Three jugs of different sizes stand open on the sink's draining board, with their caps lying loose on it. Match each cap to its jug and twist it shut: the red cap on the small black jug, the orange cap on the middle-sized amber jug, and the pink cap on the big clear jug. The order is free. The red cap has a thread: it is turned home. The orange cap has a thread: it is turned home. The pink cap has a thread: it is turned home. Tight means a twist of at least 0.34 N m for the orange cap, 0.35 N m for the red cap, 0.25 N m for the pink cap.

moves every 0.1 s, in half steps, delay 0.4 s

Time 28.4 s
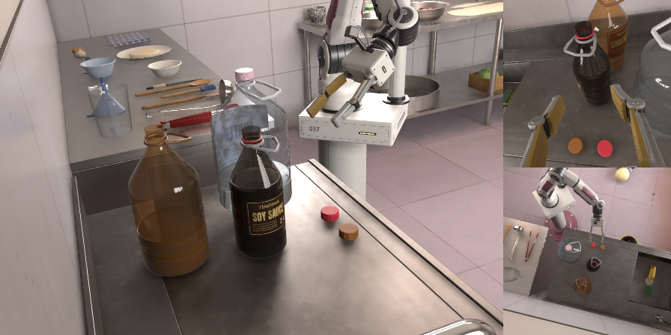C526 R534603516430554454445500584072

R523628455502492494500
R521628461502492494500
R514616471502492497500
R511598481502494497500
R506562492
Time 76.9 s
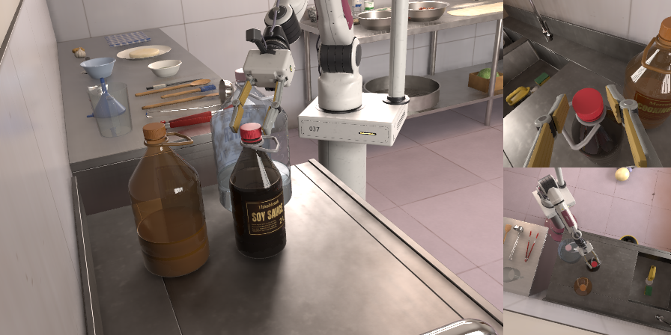C526 R492594496471555422406500535059

hold
hold
hold
hold
hold
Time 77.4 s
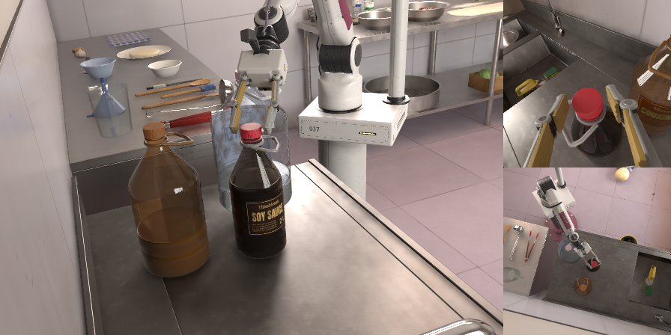C526 R492594496478555419404500526059

R500502500500504500500
R500504500501518498500
R503508499501532498500
R503508499501544498500
R503508499501548498500
R501508498501550498500
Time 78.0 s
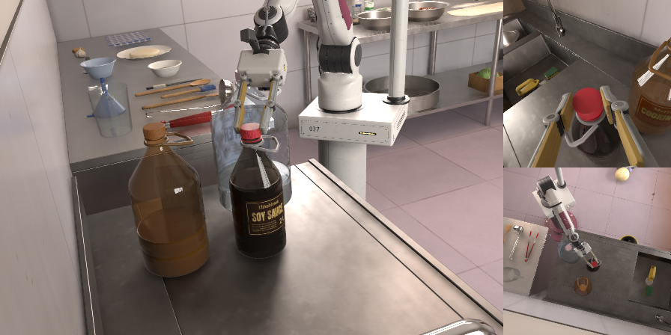C526 R492594496478555419404500526042

R501508498501550498500
R501508498501550498500
R501508498501552498500
R501508498501552498500
R501508498501552498500
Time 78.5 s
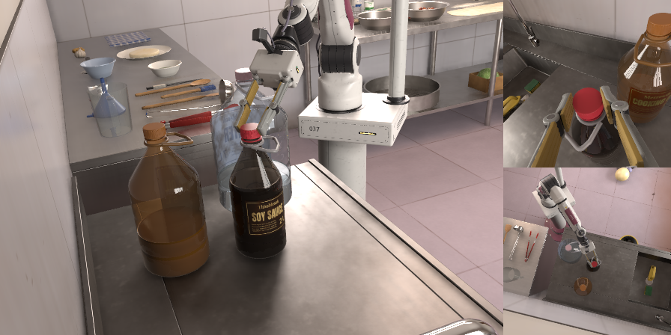C526 R492594496456555429415500552042

R501508498501550498500
R501508498501548498500
R500504500501534498500
R500502500501518498517
hold
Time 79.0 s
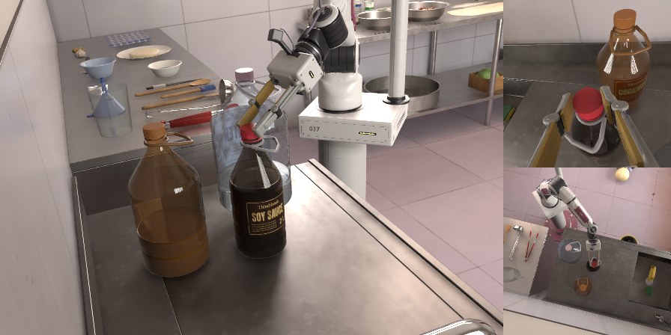C526 R493595496434555449439500579042

R499500502
hold
hold
hold
hold
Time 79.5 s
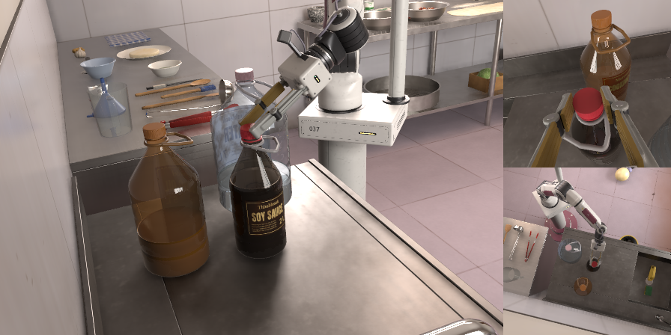C526 R493595495424555465458500591042

hold
R500500500500484500500
R497500501500468500500
R498500503500456500500
R498500503500452500500
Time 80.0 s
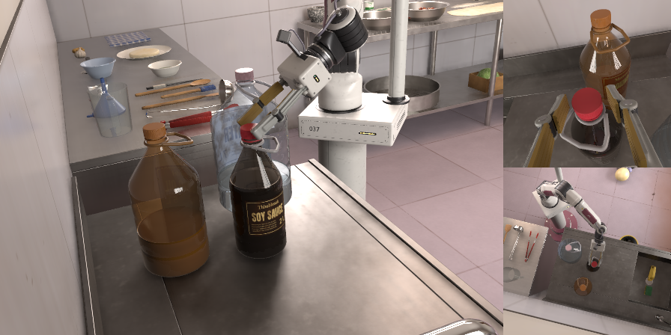C526 R493595496425556465458500591059

R501500503498450499500
R498500503498450499500
R499500502500450500500
R499500502500450500500
R499500502500450500500
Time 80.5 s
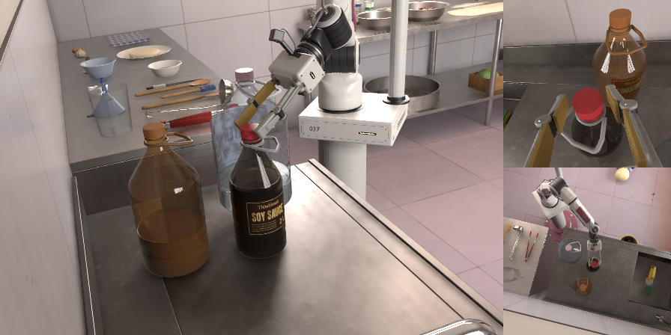C526 R492594496435556448437499578059

R498500503498450499500
R497502501500450500500
R498502503500452500500
R499502502500466500500
hold
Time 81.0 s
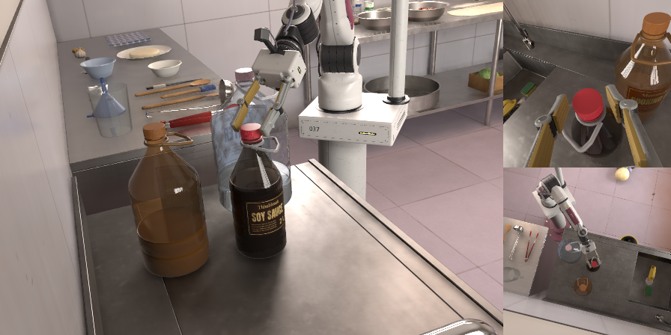C526 R492594496458555428414500550059

R500500500
R500500500500500500470
hold
hold
hold
